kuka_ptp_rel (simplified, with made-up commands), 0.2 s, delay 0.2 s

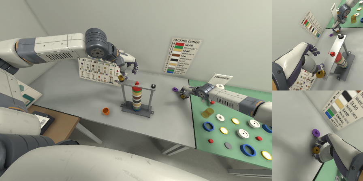R joints 74 40 -107 73 67 -26 27, 658 -230 16, 0 0 -100, 92 39 0, 22, tips 15 26 124, 24 63 125, 6 63 125, -10 42 56, -22 42 51. L joints 101 60 -93 126 76 -58 37, 490 151 308, 4 -3 -100, -83 56 -5, 42, tips 20 -20 124, 24 -77 126, 6 -77 125, -10 -40 66, -21 -39 59. Torso joints 727. Base. Head 15 51. Camera 124 18 653, 61 16 -78, 26 -97 0

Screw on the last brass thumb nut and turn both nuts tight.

R: PTP_REL {A1 0.05, A2 0.00, A3 0.02, A4 0.08, A5 -0.09, A6 -0.10, A7 0.11}
R: GRIP(7.1)
L: PTP_REL {A1 -0.02, A2 0.17, A3 0.00, A4 0.16, A5 -0.02, A6 0.03, A7 0.00}
L: GRIP(55.4)
L: SET_thumb({thumb_x -2.0, thumb_y 0.9, thumb_z -0.5})
